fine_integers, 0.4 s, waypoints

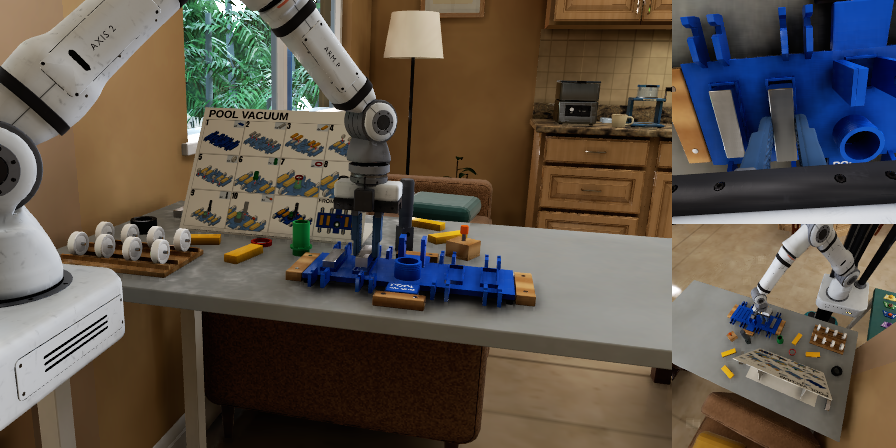R 425 -423 871, 0 0 -100, -5 -100 0, 22. Base. Camera -575 -564 1169, 95 19 -24, 20 -98 2
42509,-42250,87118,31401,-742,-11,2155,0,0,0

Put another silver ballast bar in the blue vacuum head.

42509,-42250,86318,31401,-743,-11,955,1,0,0
